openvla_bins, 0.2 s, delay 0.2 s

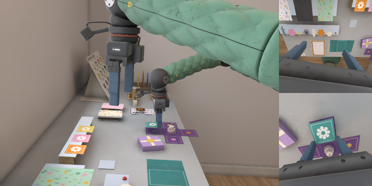R 89 136 1203, 1 96 27, -1 -27 96, 62. L -41 0 616, -5 96 26, 21 -25 95, 110. Base. Camera 490, 6 -96 -27

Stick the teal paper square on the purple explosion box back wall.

129 138 131 128 127 129 177 128 128 128 128 128 128 255 128 128 128
